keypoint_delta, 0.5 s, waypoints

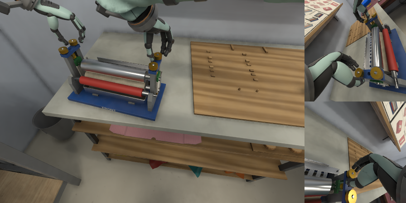R 18 227 351, 6 100 -2, 72 -3 69, 31, tips 13 18 105, 18 61 105, 4 61 105. L -252 227 430, 1 100 0, -91 1 -42, 31, tips 12 -17 104, 18 -61 105, 3 -60 105. Base. Head 0 34. Camera 402, 0 78 62, 100 0 0

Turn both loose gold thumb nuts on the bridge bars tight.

R503498491542500503451501523t501500500i500500500m500500500 L501500500504499502496499498t500500500i500500500m500500500 B500500500
